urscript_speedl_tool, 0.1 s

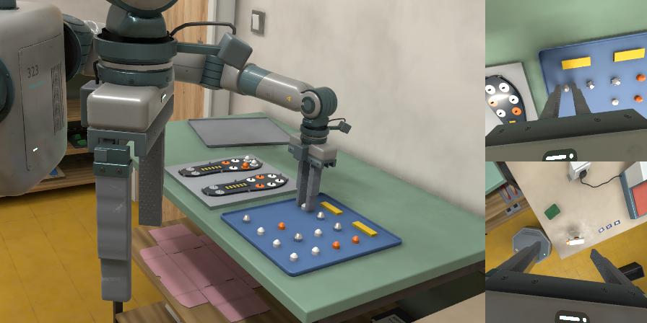R -86 274 470, 0 100 0, -5 0 -100, 128. L 198 575 1248, 0 100 0, 53 0 -85, 27. Base. Camera 595, 2 36 93, 100 -7 0

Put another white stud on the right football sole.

speedl(in_tool([0.000, 0.000, 0.000, 0.00, 0.00, 0.00]), a=5) # right
rq_move(0) # right
speedl(in_tool([0.000, 0.000, 0.000, 0.00, 0.00, 0.00]), a=5) # left
rq_move(255) # left
set_base([0.000, 0.000, 0.00])
